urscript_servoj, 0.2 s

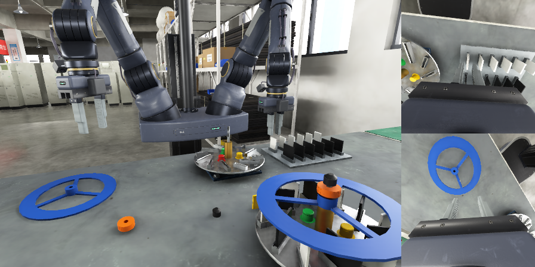R joints 13 15 -3 108 -23 54 -53, 399 -340 173, 0 1 -100, -78 63 0, 46. L joints 1 23 0 130 -39 33 33, 336 220 83, 0 0 -100, 0 100 0, 19. Torso joints 526. Base. Camera 975 -228 296, -92 26 -28, 28 96 -3
servoj([0.2215, 0.2560, -0.0466, 1.8805, -0.3970, 0.9482, -0.9330]) # right
rq_move(147) # right
servoj([0.0220, 0.4014, -0.0071, 2.2647, -0.6797, 0.5739, 0.5681]) # left
rq_move(211) # left
set_torso([0.526])
set_base([0.000, 0.000, 0.0000])

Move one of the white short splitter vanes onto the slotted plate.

servoj([0.3089, 0.2802, -0.1102, 1.7803, -0.3590, 0.9684, -0.9281]) # right
set_base([0.000, 0.000, -0.0001])
